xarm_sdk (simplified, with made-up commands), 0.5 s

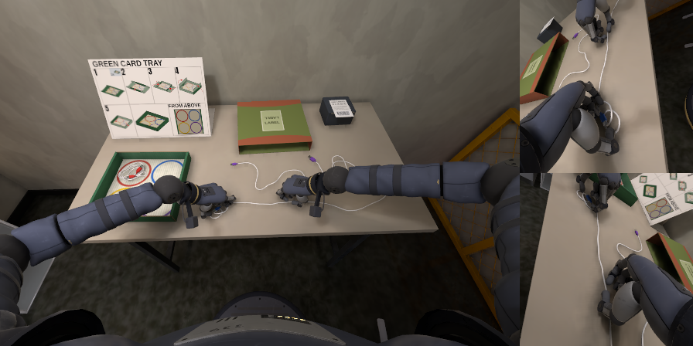R 474 -105 796, 0 0 -100, 47 88 1, 3, tips 17 34 106, 18 60 108, 6 43 74, -10 41 66, -21 39 60. L 439 138 798, -2 2 -100, -51 86 3, 29, tips 16 -16 107, 16 -78 107, 6 -43 74, -10 -40 66, -21 -39 60. Base. Head 0 54. Camera 121 0 1461, 58 0 -81, 0 -100 0
right.set_servo_cartesian([473.7, -105.0, 796.2, 179.7, 0.0, 151.6])
right.set_gripper_position(27)
right.move_thumb(17.2, 33.9, 106.3)
right.move_index(18.1, 60.4, 108.2)
right.move_middle(6.3, 43.5, 74.2)
right.move_ring(-10.4, 40.6, 66.0)
right.move_little(-21.1, 38.7, 59.9)
left.set_servo_cartesian([439.2, 138.3, 798.0, 178.1, -0.4, -149.4])
left.set_gripper_position(261)
left.move_thumb(16.0, -16.1, 106.9)
left.move_index(16.0, -77.6, 107.2)
left.move_middle(6.4, -43.5, 73.8)
left.move_ring(-9.7, -39.9, 66.2)
left.move_little(-21.3, -39.2, 59.7)
base.move(0.0, 0.0, 0.0)
head.move(0.0, 54.3)

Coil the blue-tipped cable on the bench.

right.set_servo_cartesian([474.2, -104.9, 794.0, 180.0, 0.0, 151.6])
right.set_gripper_position(33)
right.move_thumb(17.3, 34.3, 106.7)
right.move_index(17.1, 60.8, 109.7)
right.move_middle(6.2, 43.5, 73.8)
right.move_ring(-10.5, 40.7, 66.0)
right.move_little(-20.7, 38.6, 59.9)
left.set_servo_cartesian([438.7, 140.9, 793.9, 177.5, -0.2, -117.8])
left.set_gripper_position(276)
left.move_thumb(16.2, -16.0, 106.9)
left.move_index(14.7, -80.5, 108.9)
left.move_middle(6.4, -43.5, 73.9)
left.move_ring(-10.4, -39.9, 65.9)
left.move_little(-20.9, -39.3, 59.4)
base.move(0.0, 0.1, 0.0)
